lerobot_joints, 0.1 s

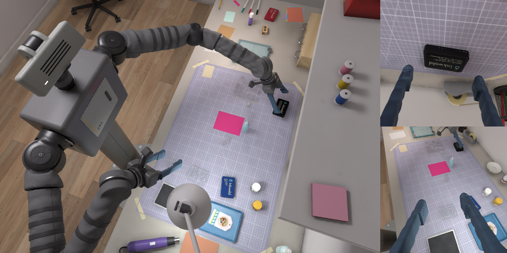R joints 72 61 -54 140 -110 74 -23, 407 -86 355, 30 67 -68, 95 -24 19, 62. L joints 68 48 -80 57 91 -49 19, 756 460 69, 57 -5 -82, 9 100 0, 112. Camera 628 -320 1262, -20 38 -90, 94 34 -6
{"right_j1.pos": 71.7, "right_j2.pos": 61.4, "right_j3.pos": -53.8, "right_j4.pos": 139.9, "right_j5.pos": -110.5, "right_j6.pos": 74.2, "right_j7.pos": -23.4, "right_grip.pos": 50, "left_j1.pos": 68.0, "left_j2.pos": 47.6, "left_j3.pos": -80.2, "left_j4.pos": 56.7, "left_j5.pos": 90.5, "left_j6.pos": -48.8, "left_j7.pos": 18.6, "left_grip.pos": 90}

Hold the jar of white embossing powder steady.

{"right_j1.pos": 78.9, "right_j2.pos": 63.6, "right_j3.pos": -62.2, "right_j4.pos": 139.8, "right_j5.pos": -107.4, "right_j6.pos": 68.9, "right_j7.pos": -21.8, "right_grip.pos": 50, "left_j1.pos": 68.0, "left_j2.pos": 47.6, "left_j3.pos": -80.2, "left_j4.pos": 56.7, "left_j5.pos": 90.5, "left_j6.pos": -48.8, "left_j7.pos": 18.6, "left_grip.pos": 90}
